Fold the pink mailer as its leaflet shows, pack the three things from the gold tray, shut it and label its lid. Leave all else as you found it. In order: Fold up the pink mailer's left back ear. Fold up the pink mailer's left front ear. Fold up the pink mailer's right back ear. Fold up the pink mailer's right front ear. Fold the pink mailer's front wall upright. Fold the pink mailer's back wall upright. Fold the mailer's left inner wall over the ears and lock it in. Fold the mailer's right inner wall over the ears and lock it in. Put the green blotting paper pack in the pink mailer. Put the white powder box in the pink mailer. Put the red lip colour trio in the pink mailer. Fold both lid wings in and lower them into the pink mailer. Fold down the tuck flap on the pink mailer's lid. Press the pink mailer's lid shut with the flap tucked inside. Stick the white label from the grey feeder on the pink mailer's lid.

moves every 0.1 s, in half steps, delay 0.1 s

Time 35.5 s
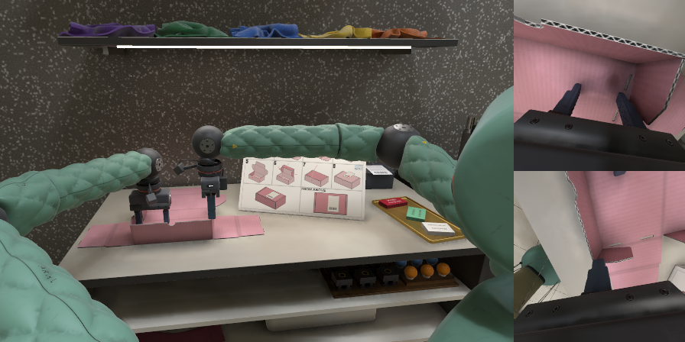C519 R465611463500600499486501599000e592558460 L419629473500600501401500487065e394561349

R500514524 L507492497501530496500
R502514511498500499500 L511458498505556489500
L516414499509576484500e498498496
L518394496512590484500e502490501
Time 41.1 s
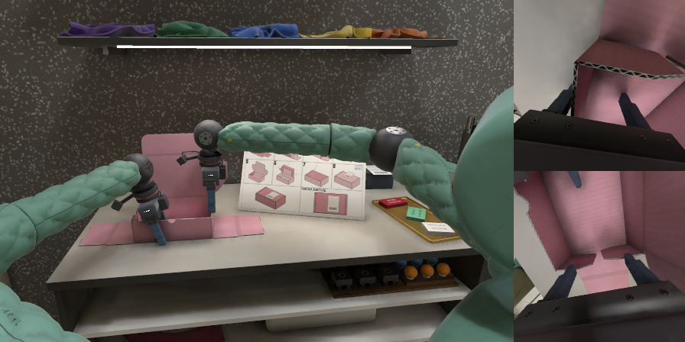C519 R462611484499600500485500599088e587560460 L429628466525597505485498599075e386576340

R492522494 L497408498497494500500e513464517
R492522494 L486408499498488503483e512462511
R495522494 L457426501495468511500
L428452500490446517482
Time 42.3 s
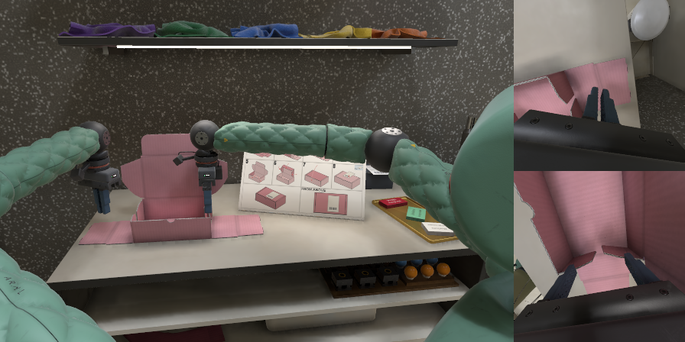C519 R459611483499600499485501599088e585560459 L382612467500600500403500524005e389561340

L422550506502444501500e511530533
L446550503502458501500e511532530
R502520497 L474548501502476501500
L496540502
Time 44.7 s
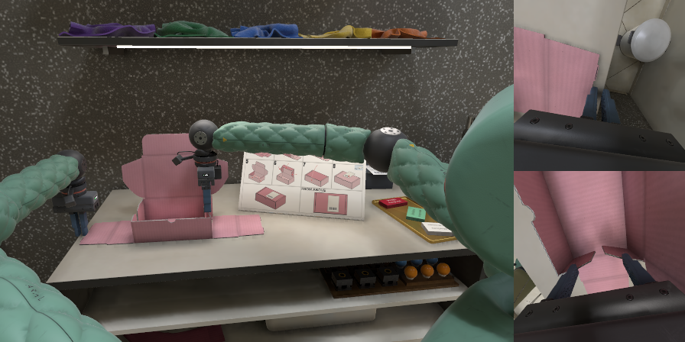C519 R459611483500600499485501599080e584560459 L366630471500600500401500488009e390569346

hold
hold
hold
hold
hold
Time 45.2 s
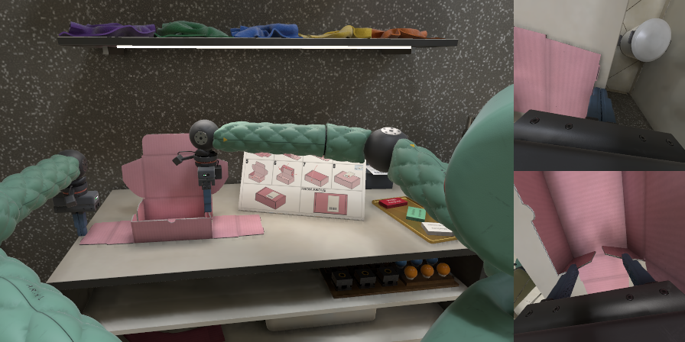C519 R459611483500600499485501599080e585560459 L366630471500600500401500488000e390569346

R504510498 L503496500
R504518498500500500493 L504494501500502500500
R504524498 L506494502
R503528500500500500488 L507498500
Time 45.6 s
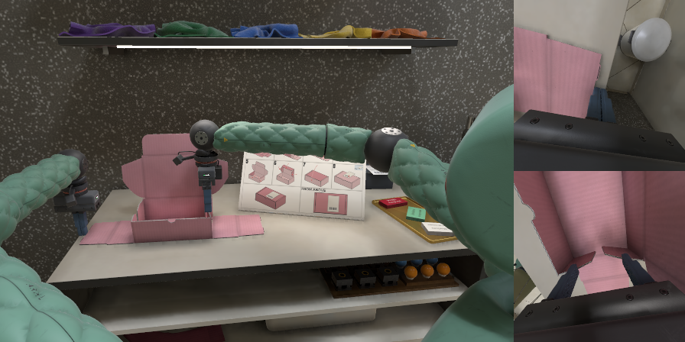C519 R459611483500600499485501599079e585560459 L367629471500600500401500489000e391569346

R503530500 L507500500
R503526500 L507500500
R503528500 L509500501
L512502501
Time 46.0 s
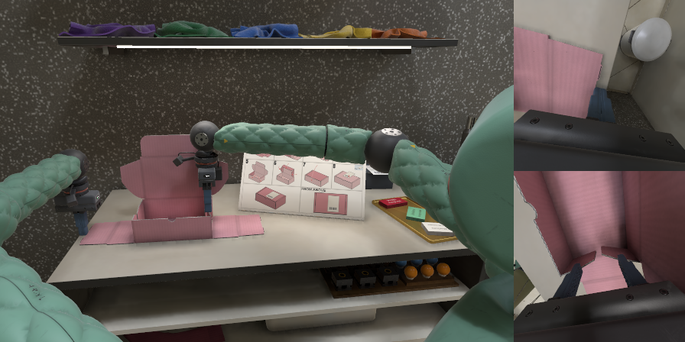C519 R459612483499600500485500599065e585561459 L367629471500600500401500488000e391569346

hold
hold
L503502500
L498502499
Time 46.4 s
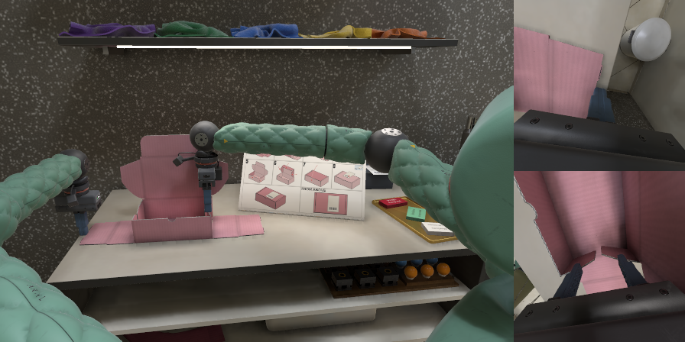C519 R459612483499600500485500599065e585561459 L367629471499600500401499488000e391569346

hold
L503500500
L507500500
L512500501
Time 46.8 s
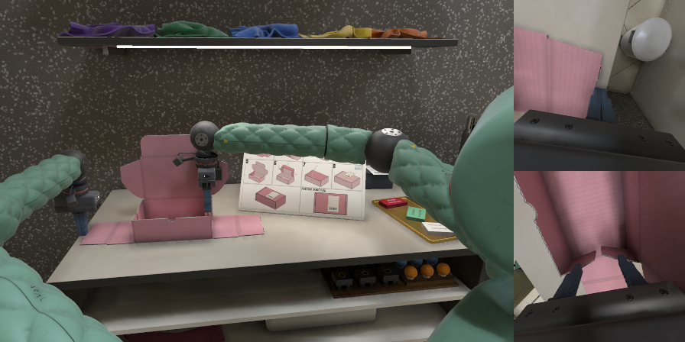C519 R459612483499600500485500599065e585561459 L367630471500600500401500488000e391569346

hold
hold
L512480501
L514460501502500497500
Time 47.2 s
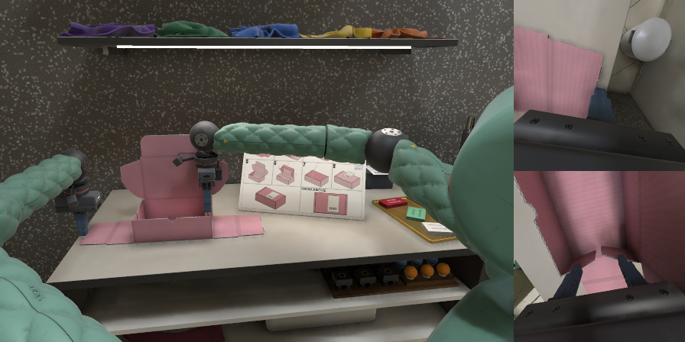C519 R459612483499600500485500599065e585561459 L367629471499600500401499488000e391569346

L518446503513500485500
L523442506527498473500e485510477
L529450511540496465500e473524456
L538462515547492462500e467540447
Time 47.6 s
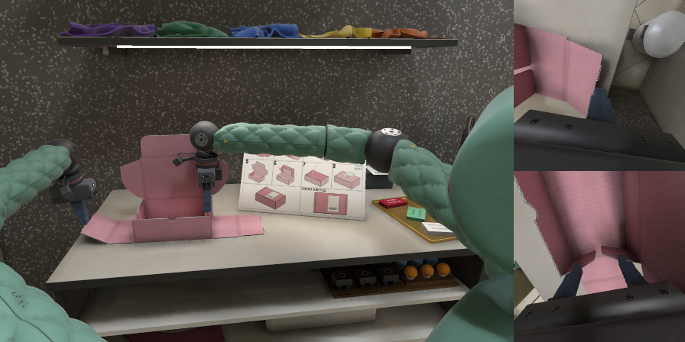C519 R459612483499600500485500599065e585561459 L371618472515597518402518488000e386569338

L548476515546488464500
L557486514542488466512
L555496513535488469500
L543500509528488471536
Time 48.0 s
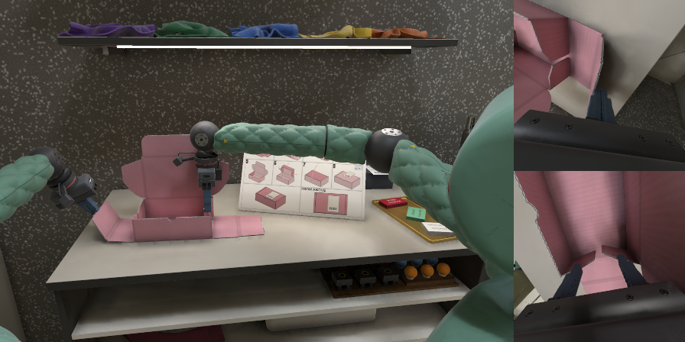C519 R459612483499600500485500599065e585561459 L380615475533583545410542489000e380576327

L535496506518492471500
Re484524501 L534490505509498470536e500534503
L536492504505500469500e503530510
L534496505504500474500
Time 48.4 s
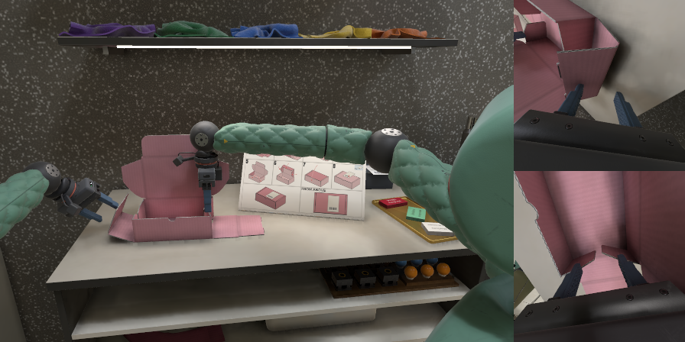C519 R459612483499600500485500599065e585561459 L388614476549567556424564491060e378585320

R504526498 L522500501503500482500
hold
L503498500
hold
R504526498498500499505 L506500502500500497520
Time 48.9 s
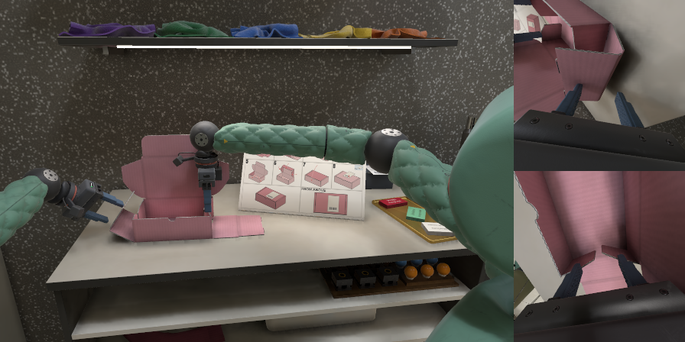C519 R459612483499600500485500599065e585561459 L390614477554562557429570492060e377588320

L517508510501502486500
L532516518503504475500
L538502520503502482497
L540484516501500496472
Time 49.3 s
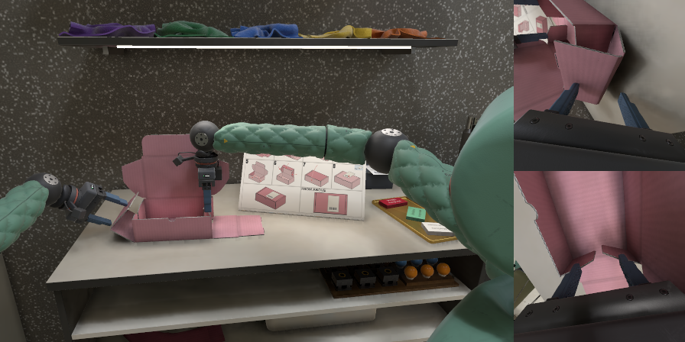C519 R459612483499600500485500599069e585561459 L394616479562554556438578494080e379594323

L541472512500500510500e507480517
R504526498 L539476511499498522478
L541480512498498530500
L541486512496500536500
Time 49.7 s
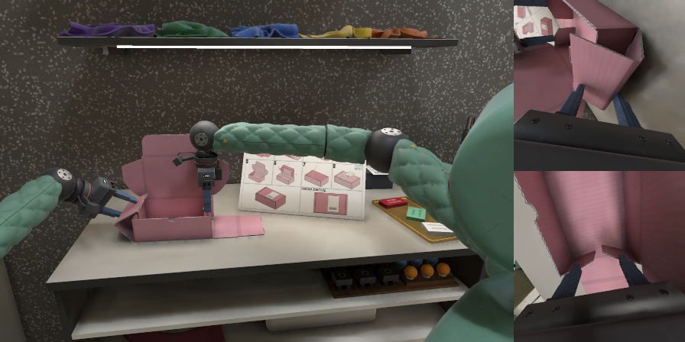C519 R459612483499600500485500599069e585561459 L402612482556560557431572493056e379586325

L538492512498500540500
L535502513498498540500e513454527
L527514510496498539500
L517520510498500538495
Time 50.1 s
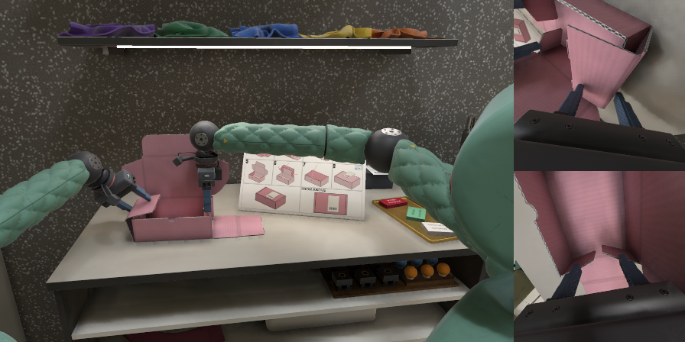C519 R459612483499600500485500599069e585561459 L409611484539573556415551492056e380578327

L507524507497500535500
L501524508498500533494
L501528508498500530500
L500530507497500528494e515486528
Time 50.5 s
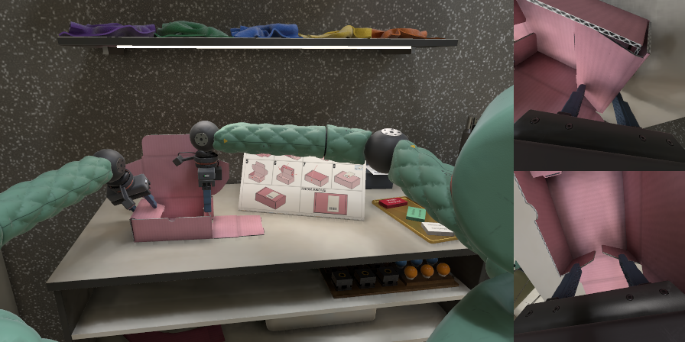C519 R459612483499600500485500599069e584561459 L411616486518582554404527491050e382571331

L498530503499498526500
L497526500500500524490
L497526498498500520500
L497524498497500515490
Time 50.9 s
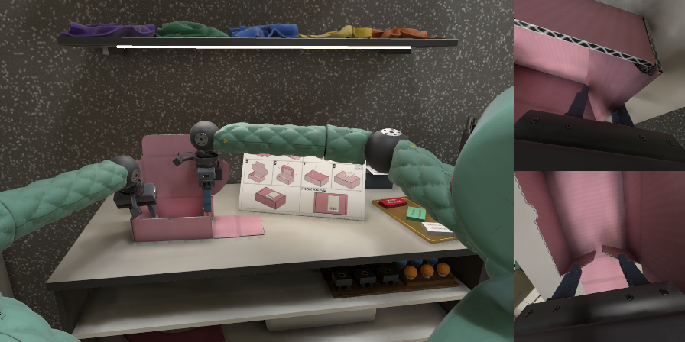C519 R459612483499600500485500599069e584561459 L410622487501584554401507491034e384567333

L490510497499500509487
L490504497499500502490
L482502497499500502490
L480500498498500503490
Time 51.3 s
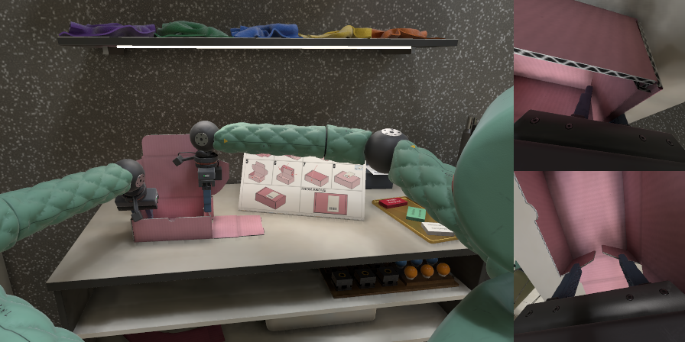C519 R459612483499600500485500599069e584561459 L409624487496584553400501491025e384567334

L482500497498498503490
L487500498499498504491
L491500499499500504492
L491500499500500503493
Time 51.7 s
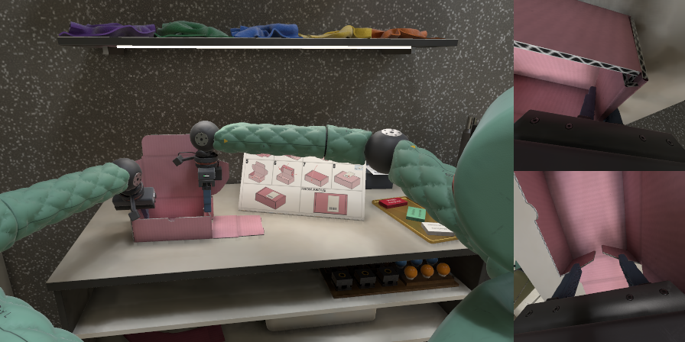C519 R459612483499600500485500599069e584561459 L407624486496585553400501491010e384567333

L494502498500498503495
L494502498499500502495
L496500499500500500495
hold
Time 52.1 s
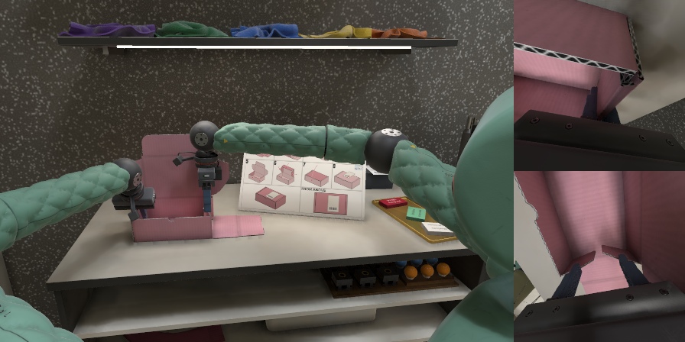C519 R459612483499600500485500599069e584561459 L407624486495585553400500490009e384567333

hold
L498508499500500500507
L501516498500500500509e505506511
L502524497e503512510
R506524499498498499500 L501520498e502520511
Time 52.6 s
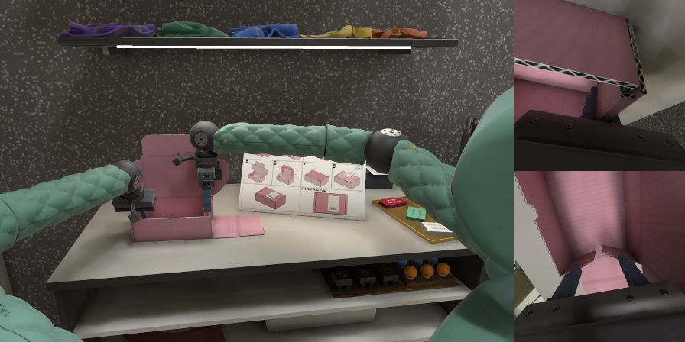C519 R459612483499600500485500599069e584561459 L407625486495585553400500490010e384567334

R511510495498496499500 L501526498e502520511
R519496494498488499486 L502530501
R540488492500466500500 L502534501
R562480493500442500471 L500538503
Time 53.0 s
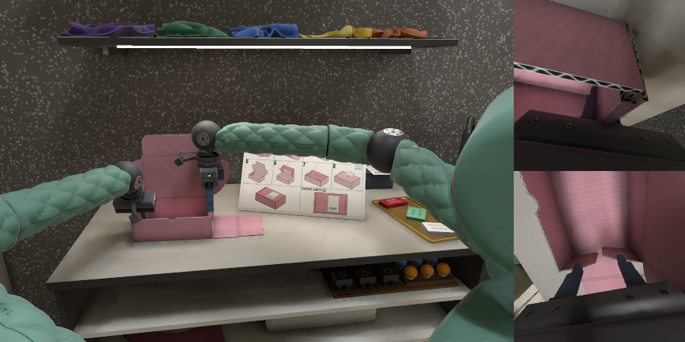C519 R462611482500600499478501597055e586561460 L407627486495586550400500490010e385567334

R581484494500422500500 L500538503
R588496494500412500482
R590506498500408500500e581518511 L499526504
R586516503500410500492e576518508 L501516506510502500490
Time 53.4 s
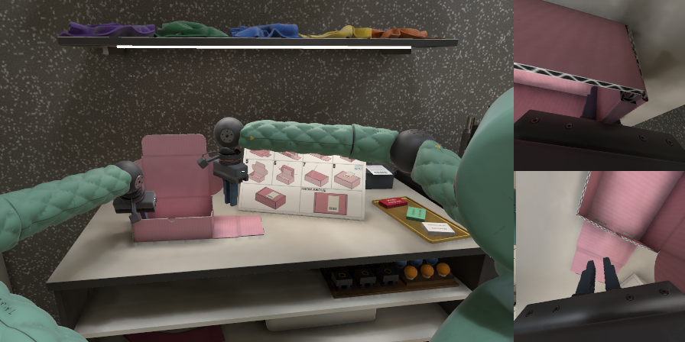C519 R482610481500600500420500560017e607562463 L407627485495587549400499490010e385567335

R587532513500416500500e576532508 L499510504
R584548521500424500494 L500506503
R572556523500436500500
R558556519501448498500
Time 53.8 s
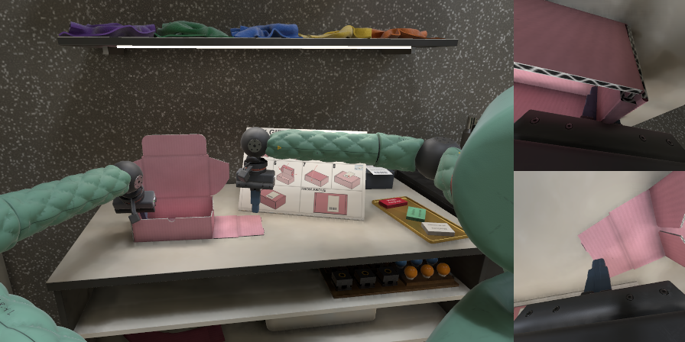C519 R499620486499600500400499506000e625570464 L407627486495587550400500491009e385567334

R533548509501468498500
R512536504500486500500
R503520500
R500504500
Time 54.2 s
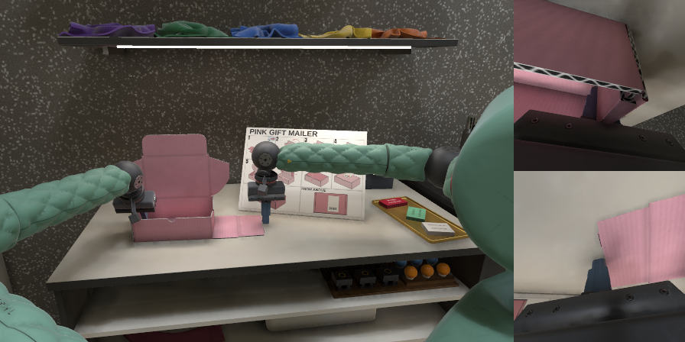C519 R504628487500600500400500490000e629574464 L407627486495587550400500491009e385567334

hold
hold
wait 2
R501504496
R499512494
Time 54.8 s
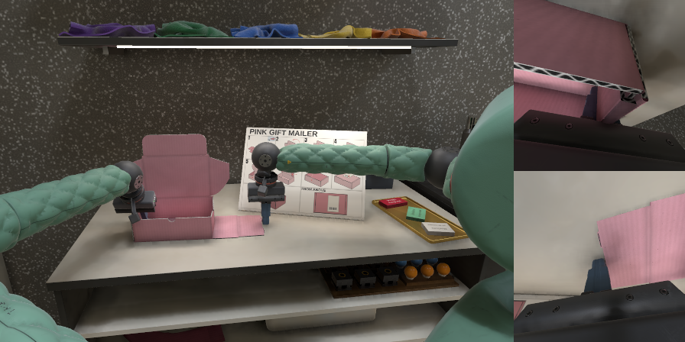C519 R504628487500600500400500490000e629574464 L407627486495587550400500491009e385567334

R498510496
R497502498
R492502497
R490502497
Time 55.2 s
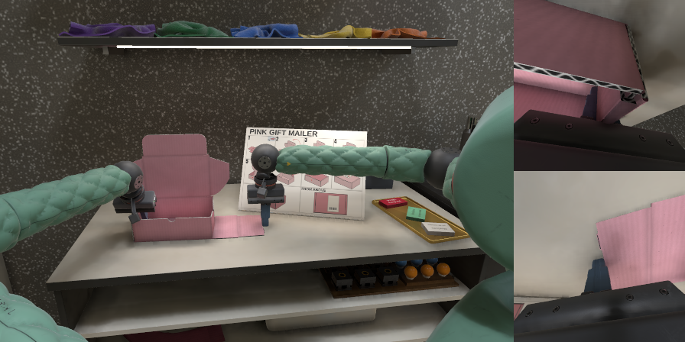C519 R503630487500600500400500490000e628575464 L407627486495587550400500491009e385567334

R490502497
hold
R492502497499500502500
hold
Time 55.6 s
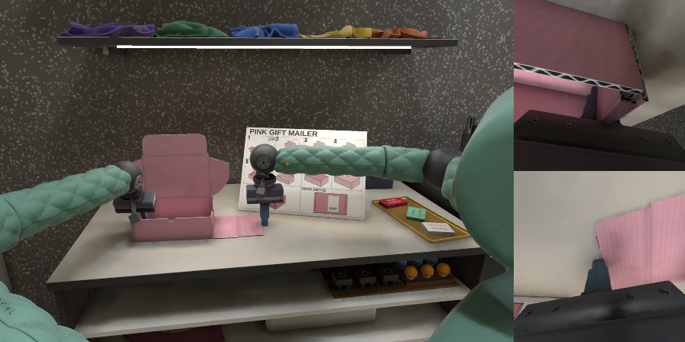C519 R503630487501600500400501491000e627575464 L407627486495587550400499491009e385567334

R492500497
R490484497
R488464496501500506500
R485446497510500520500
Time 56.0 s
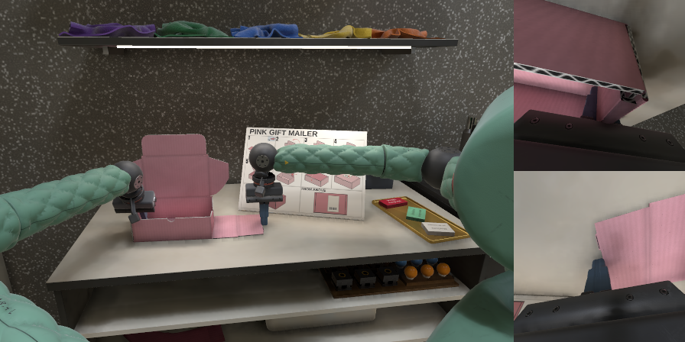C519 R502628487501600500400501491000e626574464 L406627486495587550400499491009e385567334

R480440498521502535500e538492495
R476448500531506542500
R466460503536508546500
R454476502534512545500
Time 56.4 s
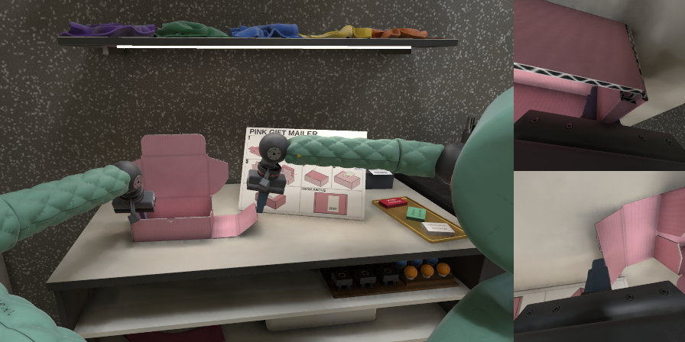C519 R498617487477596518403478491000e635571463 L406627486495586550400499491009e385567334

R446486500533514543512
R450496498528512537500
R459502495523510534536
R466496495511508533500 L503506502
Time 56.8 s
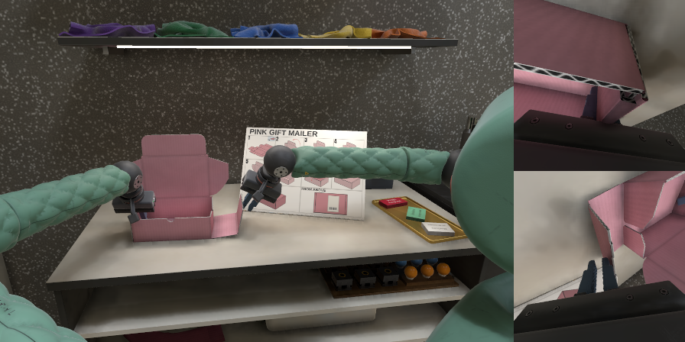C519 R487615487454579542412453492021e639575463 L407627486495587550400499491009e385567334

R471490496501504533528
R471492499498500530500
R470500498499498529524
R467512498499500532500
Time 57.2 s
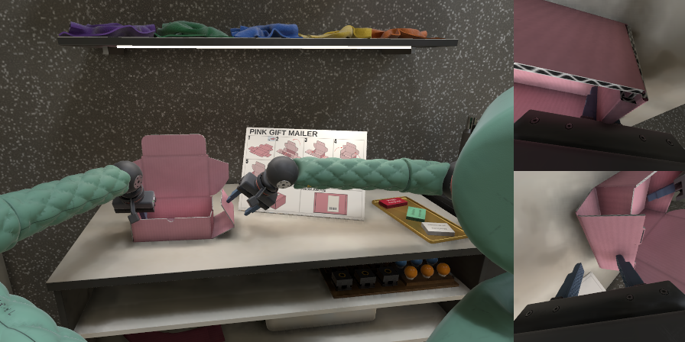C519 R480614487439565544425434493070e640583463 L407627486495587550400499491009e385567334

R467516501498500533478
R468502504498500520500e479536502
R466484505499502504472e458500507
R460474504503502490500e439472510
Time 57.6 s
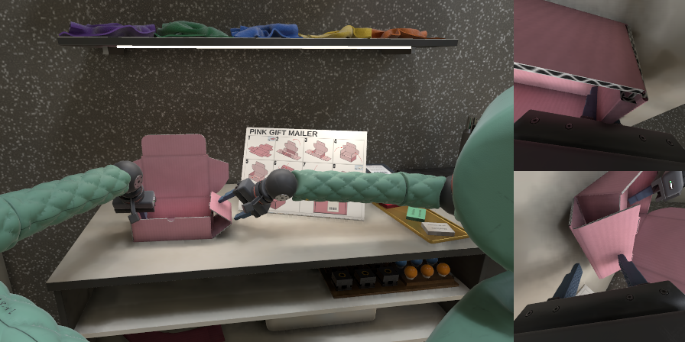C519 R473615487428554544438421494056e640593463 L407627486495587550400499491009e385567334

R460478504504500478503e429458510
R460478504504500471500e418444508 Le499518504
R463488503504502464503
R464494501505502462500
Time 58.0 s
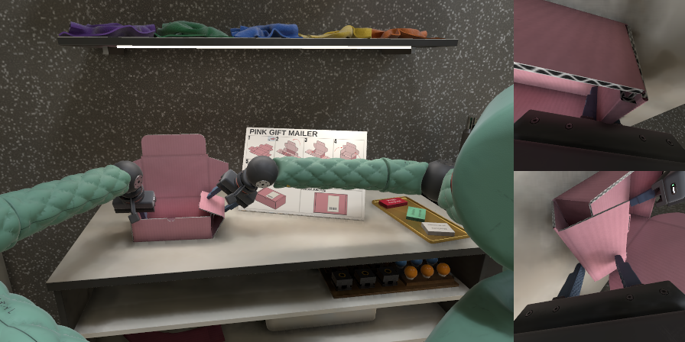C519 R464611488438564545426434493057e627584465 L407627486495587549400499491009e385567334

R466500503505500459500
R476512505504500461500
R486520505504500464494
R497524508506502465500
